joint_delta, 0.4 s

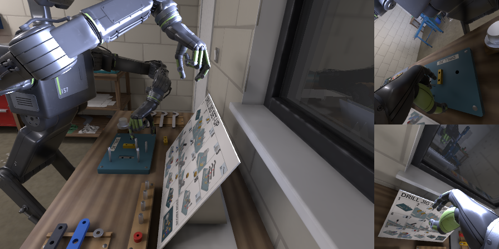R joints 107 21 -73 76 -110 95 -129, 583 -84 353, 0 0 -100, 100 0 0, 29, tips 15 25 124, 24 69 125, 6 69 125, -10 40 66, -21 39 60. L joints 76 36 -83 107 108 -65 -74, 374 26 67, 17 -16 -97, 68 73 0, 47, tips 15 -4 124, 15 -89 125, 6 -44 74, -10 -40 66, -22 -39 60. Torso joints 422. Base. Camera 702 -674 478, -18 89 -43, 97 22 6

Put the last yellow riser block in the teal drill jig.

R500500500500500500500501t500500500i500500500m500500500r500500500l500500499 L521536479516460556657501t500500500i500500500m500500499r500500500l500500500 B500500500
